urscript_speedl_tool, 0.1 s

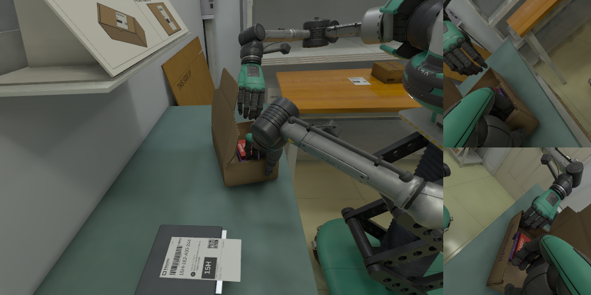R 76 302 666, -12 99 3, 2 3 -100, 30, tips 15 26 124, 21 70 125, 4 71 125, -12 71 122, -27 73 109. L 87 363 462, -5 100 7, -8 7 -99, 3, tips 16 -38 123, 19 -58 126, 4 -55 124, -13 -58 120, -27 -57 109. Base. Camera 1201, -4 54 84, 100 7 0

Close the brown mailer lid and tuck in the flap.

speedl(in_tool([-0.138, 0.014, 0.088, 0.22, -0.10, -0.47]), a=5) # right
rq_move(201) # right
set_thumb([-0.012, -0.167, 0.053]) # right
set_index([0.000, 0.083, 0.023]) # right
set_middle([0.000, 0.047, 0.014]) # right
set_ring([0.000, 0.000, 0.000]) # right
set_little([0.000, 0.000, 0.000]) # right
speedl(in_tool([0.000, 0.000, 0.000, 0.00, 0.00, 0.00]), a=5) # left
rq_move(255) # left
set_thumb([0.000, 0.000, 0.000]) # left
set_index([0.000, 0.000, 0.000]) # left
set_middle([0.000, 0.000, 0.000]) # left
set_ring([0.000, 0.000, 0.000]) # left
set_little([0.000, 0.000, 0.000]) # left
set_base([0.000, 0.000, 0.00])
